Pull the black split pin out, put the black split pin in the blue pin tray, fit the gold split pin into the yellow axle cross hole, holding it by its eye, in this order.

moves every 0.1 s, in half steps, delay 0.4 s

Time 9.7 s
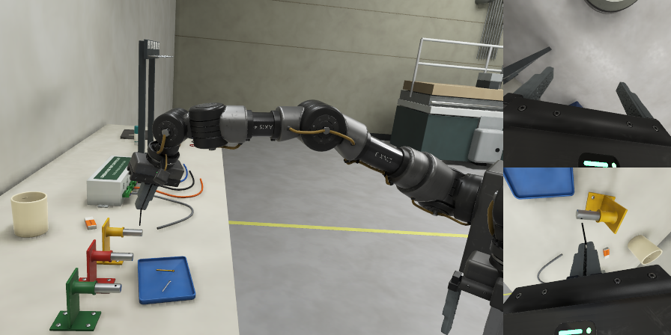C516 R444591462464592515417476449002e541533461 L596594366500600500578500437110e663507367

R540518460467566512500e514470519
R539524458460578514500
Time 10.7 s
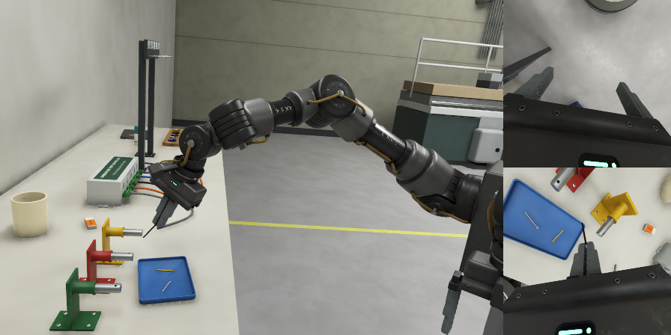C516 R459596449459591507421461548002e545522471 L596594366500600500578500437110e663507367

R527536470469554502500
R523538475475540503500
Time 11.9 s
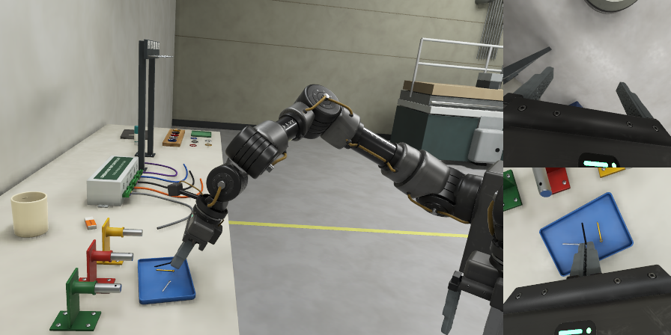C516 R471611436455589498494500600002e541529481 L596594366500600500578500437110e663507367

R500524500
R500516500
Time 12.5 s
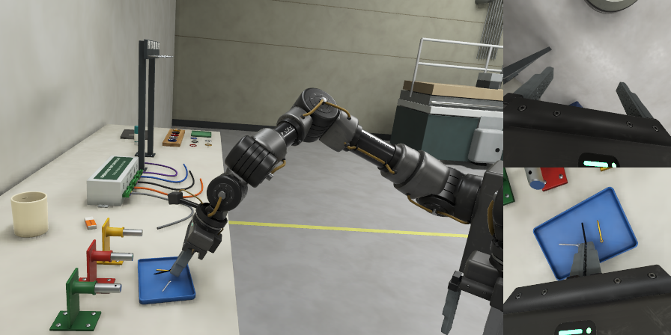C516 R470616436454589498494499600002e540531481 L596594366500600500578500437110e663507367

R500498500
hold
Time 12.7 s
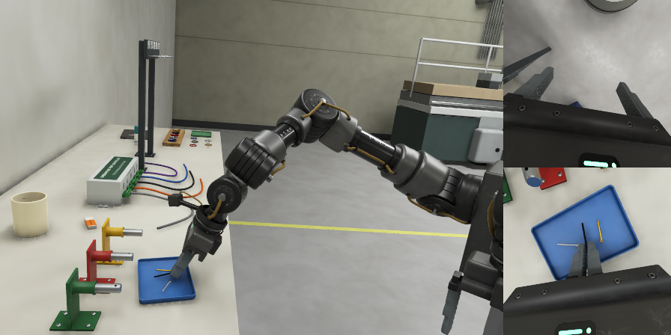C516 R471617436454589498494499600012e540532481 L596594366500600500578500437110e663507367

hold
hold
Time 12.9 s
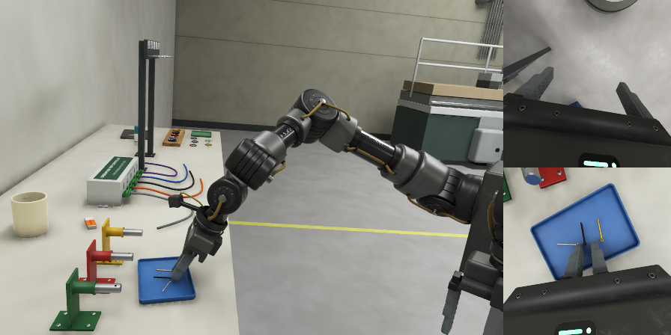C516 R471618436454589498494499600015e540532480 L596594366500600500578500437110e663507367

R495482507499500502500
R491468516498500504500
R485470526500500506500e504496532
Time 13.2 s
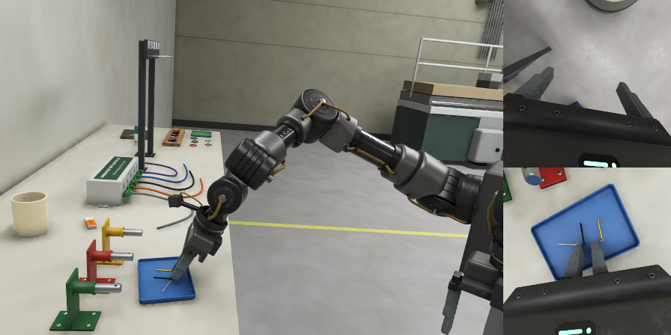C516 R471618436454589498494499600015e540532480 L596594366500600500578500437110e663507367

R483490532500500506500
R483504525
R489510517
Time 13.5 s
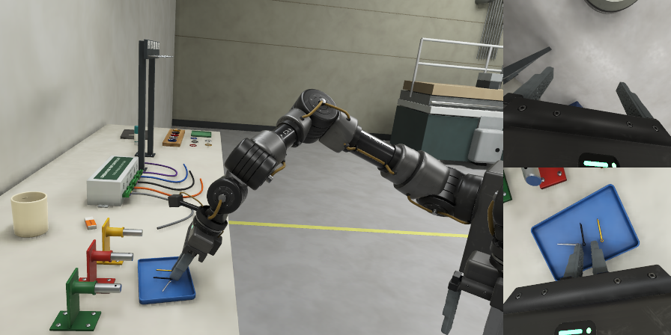C516 R470617436454589498494499600015e540531481 L596594366500600500578500437110e663507367

R494506508
hold
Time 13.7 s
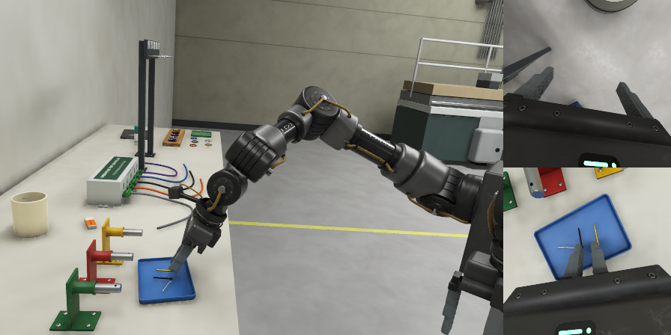C516 R469613439452588498494500600015e540530484 L596594366500600500578500437110e663507367

hold
hold
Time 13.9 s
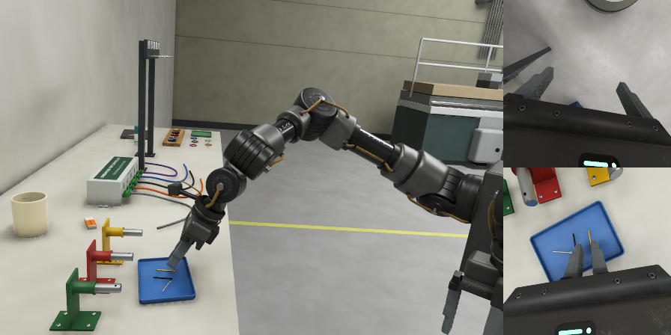C516 R467614442451587497494500600015e540532486 L596594366500600500578500437110e663507367

R500508500
R502514501
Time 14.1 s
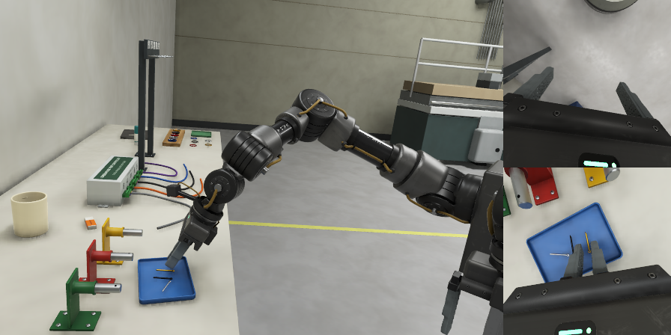C516 R467614442451587497494500600015e540532487 L596594366500600500578500437110e663507367

R502518501
R502516501
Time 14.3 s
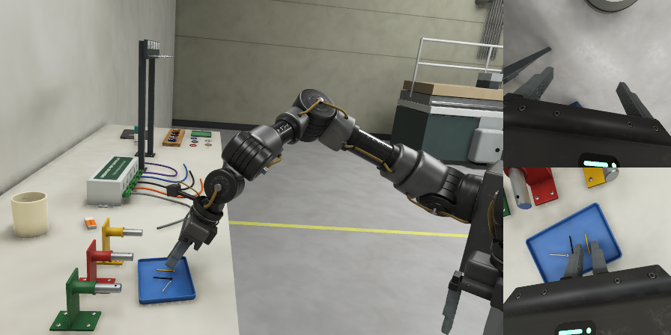C516 R467614443451587497494500600015e540532487 L596594366500600500578500437110e663507367

R501512498
R501506498
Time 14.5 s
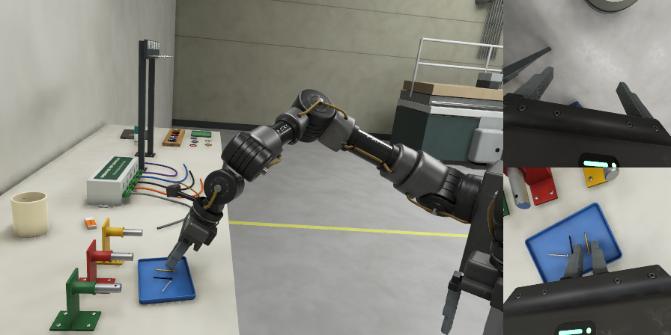C516 R466615443451587498494500600015e540532487 L596594366500600500578500437110e663507367

R501502498
R500502500500500500485
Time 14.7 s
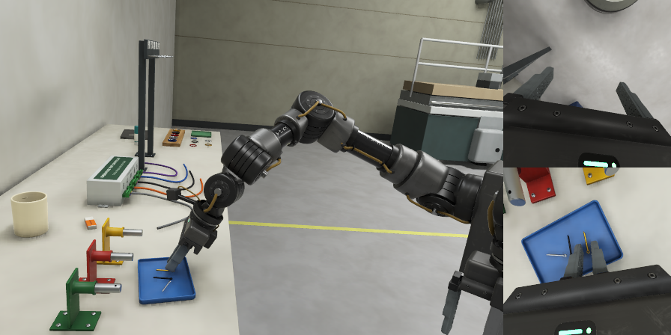C516 R467617443451587498494500600015e539533487 L596594366500600500578500437110e663507367

hold
hold
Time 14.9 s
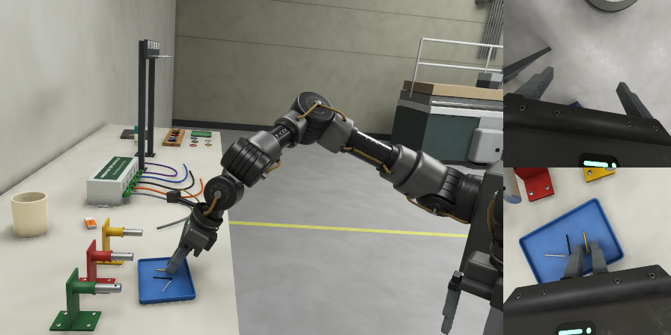C516 R467618443451587498494500600015e539534487 L596594366500600500578500437110e663507367

hold
hold
hold
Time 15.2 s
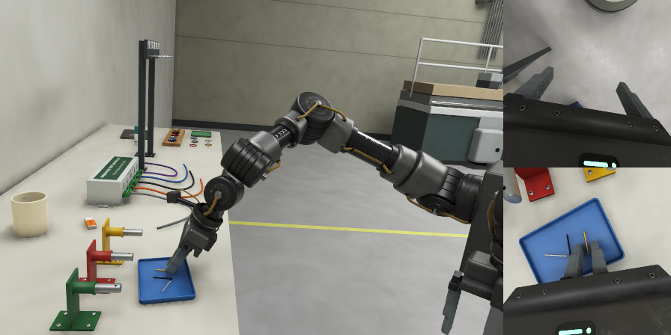C516 R467618443451587498494500600015e539534487 L596594366500600500578500437110e663507367

R499486502504492502500
R496470505509484504500
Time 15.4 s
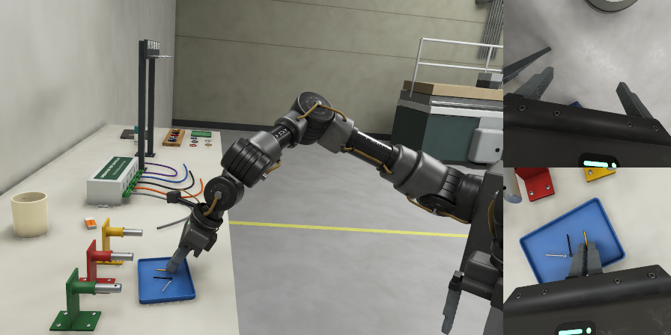C516 R467618442451587497494500600005e539534487 L596594366500600500578500437110e663507367

R492458508519470506500
R490460509527460509500
R486464514537446511500
R482468517545438512500
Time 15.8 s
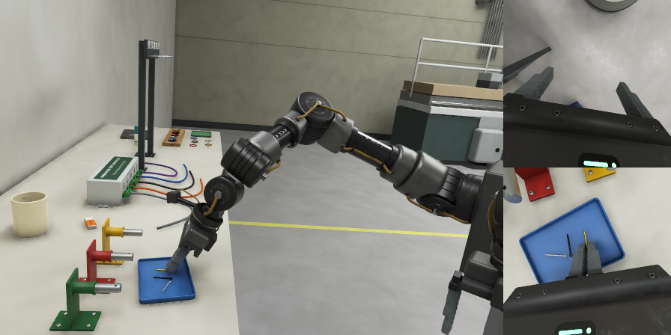C516 R467618443450587497493499600005e539534487 L596594366500600500578500437110e663507367

R479468519551430512500
R479468519555426514500
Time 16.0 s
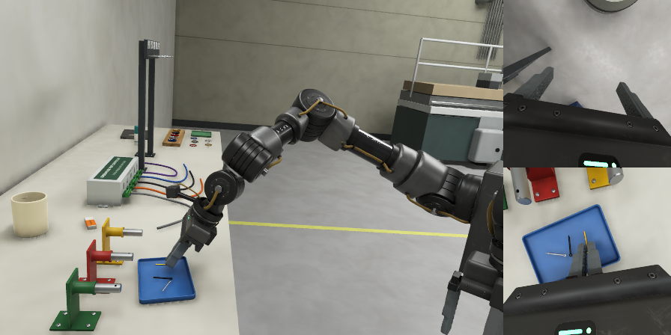C516 R466614443449586498485494599005e540531487 L596594366500600500578500437110e663507367

R479470519559424514500
R480470518561424514500
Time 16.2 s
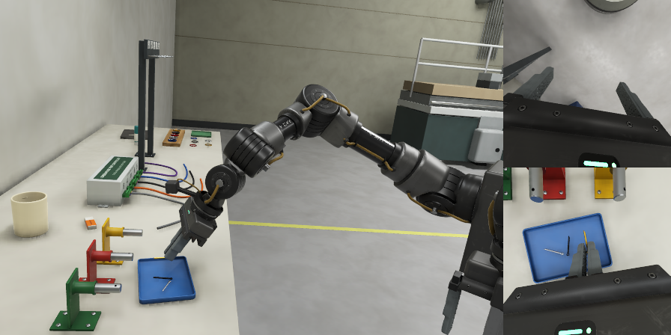C516 R465611444447585498469482593005e541529487 L596594366500600500578500437110e663507367

R479474519564426513500e511480494
R479472519566428512500e507490505
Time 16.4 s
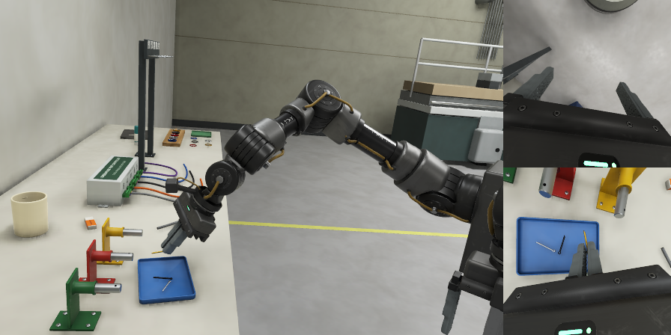C516 R463608446443582500450466579005e543526486 L596594366500600500578500437110e663507367

R478474521567430510500e502498512
R476474522567432510500e503496508
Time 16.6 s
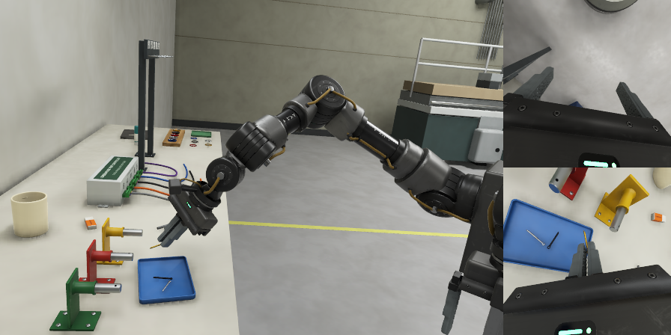C516 R460605448440580501434450556005e544523485 L596594366500600500578500437110e663507367

R476474522567434510500e503496508
R476474521567438510500e505494504
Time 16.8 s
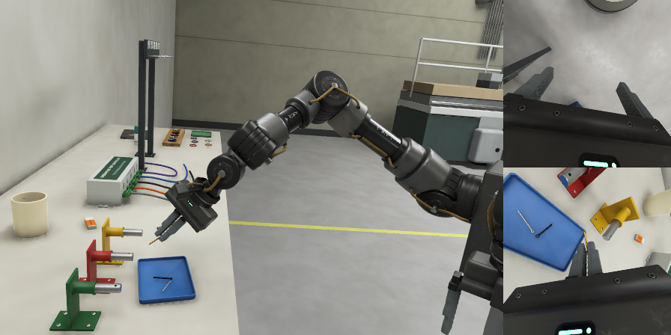C516 R458602450436577502426438526005e546520484 L596594366500600500578500437110e663507367

R476476521559448509500
R475478520553456507500
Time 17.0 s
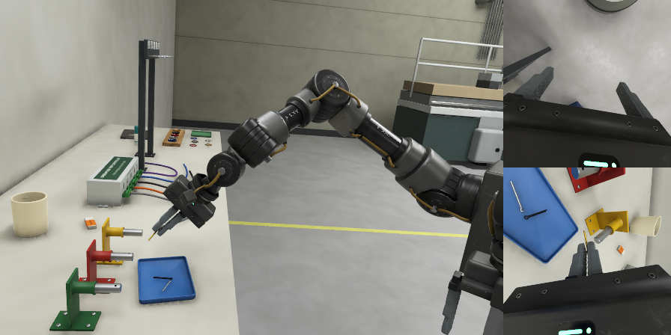C516 R456599452432574503426433494005e546520485 L596594366500600500578500437110e663507367

R475480520542466504500
R474484515531474504500
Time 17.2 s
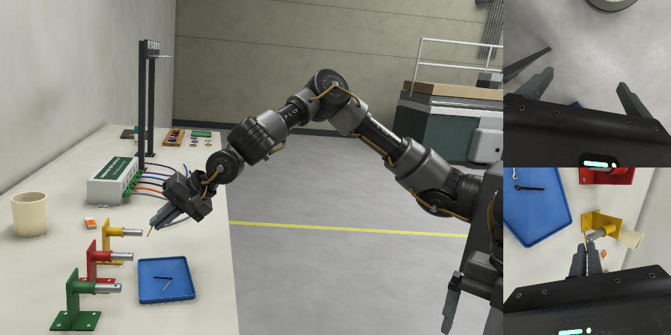C516 R454597454429571503434435463005e546519486 L596594366500600500578500437110e663507367

R482498506516486502500
R491512496
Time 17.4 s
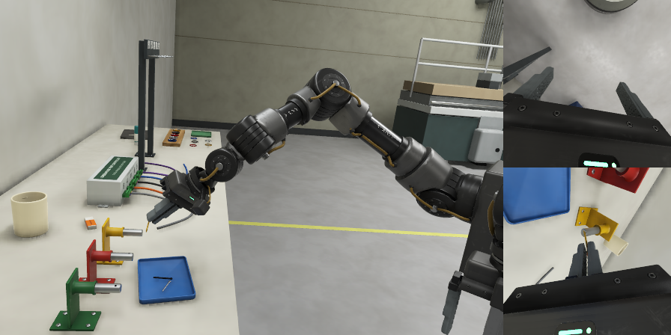C516 R451595456426567504445444439005e547519486 L596594366500600500578500437110e663507367

R498514495
hold
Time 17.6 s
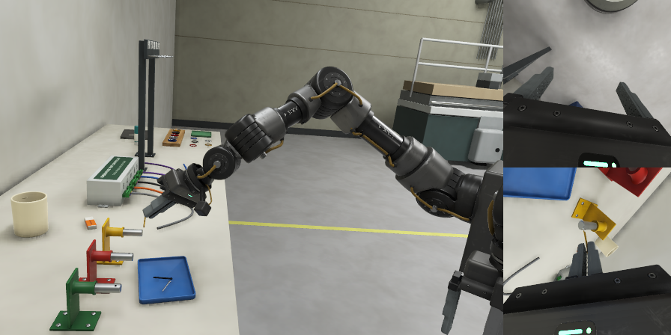C516 R449593458425565505454454424005e547518484 L596594366500600500578500437110e663507367

hold
hold
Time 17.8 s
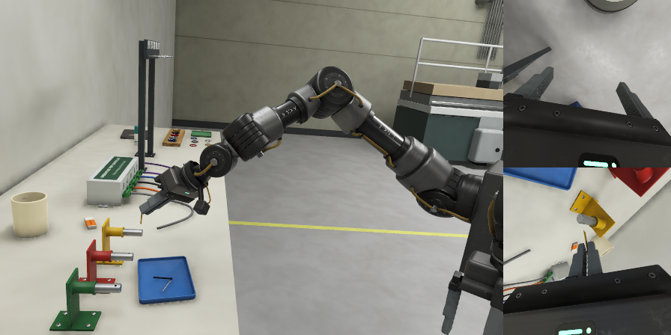C516 R447592459424564505459458419005e547518484 L596594366500600500578500437110e663507367

hold
R501498498497498497500
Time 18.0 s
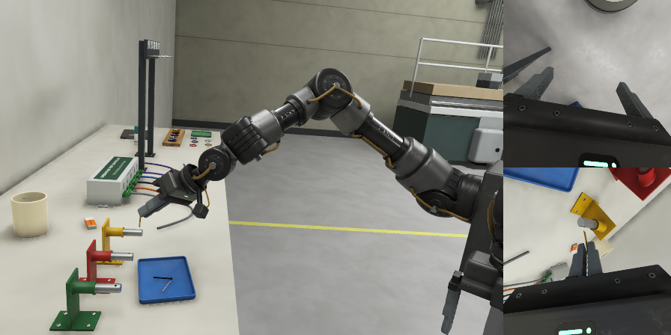C516 R446594459424564505460459418005e547519483 L596594366500600500578500437110e663507367

R502498496495498496500
R501496498495498496500
